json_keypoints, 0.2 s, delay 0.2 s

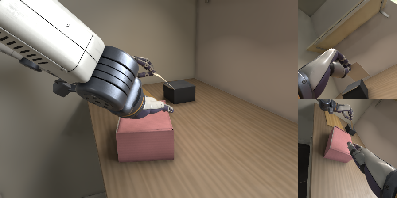R 610 -217 933, 9 15 -98, 52 84 17, 30, tips 56 104 74, 27 144 97, 5 153 102, -18 145 97, -40 123 85. L 740 194 988, 93 2 -37, -37 -1 -93, 0, tips 15 -43 123, 21 -53 125, 4 -55 124, -12 -51 121, -28 -51 109. Base. Camera 538 -648 1181, 21 92 -33, 97 -23 -4
{"right": {"points": [598.4, -234.6, 1050.7, 596.7, -237.9, 928.2, 622.6, -196.2, 936.9], "thumb": [55.7, 103.5, 74.2], "index": [26.6, 143.6, 97.0], "middle": [4.6, 153.2, 102.1], "ring": [-17.7, 145.0, 96.9], "little": [-40.1, 123.0, 85.3]}, "left": {"points": [628.7, 192.4, 1032.9, 736.2, 194.4, 978.8, 743.7, 194.6, 997.4], "thumb": [14.9, -42.5, 123.0], "index": [20.6, -52.7, 125.2], "middle": [3.7, -54.5, 124.0], "ring": [-11.8, -51.0, 120.6], "little": [-27.6, -51.2, 109.1]}, "base": [0.0, 0.0, 0.000]}

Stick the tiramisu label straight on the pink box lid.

{"right": {"points": [598.6, -234.5, 1050.8, 597.1, -237.6, 928.3, 622.7, -196.3, 936.9], "index": [26.5, 143.5, 97.0], "middle": [4.3, 152.8, 102.2], "ring": [-17.6, 144.4, 97.6], "little": [-39.4, 123.1, 85.0]}, "left": {"points": [575.6, 114.0, 1037.2, 682.7, 106.2, 982.7, 690.4, 105.7, 1001.8], "thumb": [16.2, -54.0, 118.7], "index": [20.6, -44.3, 121.0], "middle": [4.1, -51.8, 122.8], "ring": [-11.8, -50.9, 120.5], "little": [-27.5, -51.1, 109.1]}}
